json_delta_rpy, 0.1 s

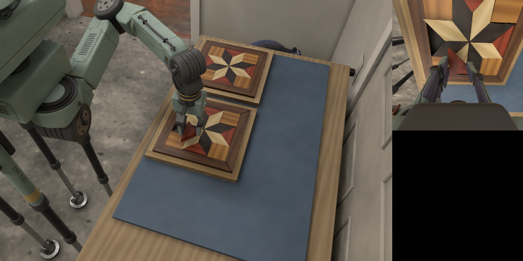R 528 154 90, 1 0 -100, 100 2 1, 38. Base. Camera 735 -426 878, -19 58 -79, 95 31 0

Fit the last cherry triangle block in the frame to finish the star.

{"arm": {"position": {"x": -11.0, "y": 10.6, "z": -1.3}, "grip": 0.29}}
